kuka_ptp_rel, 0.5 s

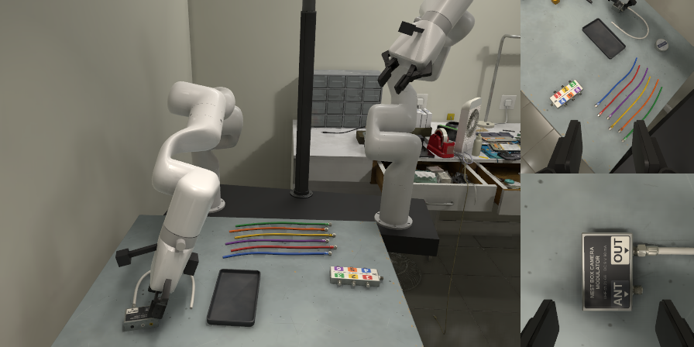R joints 26 46 -18 72 -9 60 86, 730 -242 60, 13 -34 -93, -93 -37 0, 75. L joints 2 -50 -6 121 30 81 -34, 343 244 472, 43 -54 -72, -61 -77 21, 40. Camera 1442 110 665, -91 -16 -38, -17 98 0

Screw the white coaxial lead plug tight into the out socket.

R: PTP_REL {A1 1.25, A2 -3.81, A3 -0.28, A4 -8.88, A5 0.08, A6 12.70, A7 -1.76}
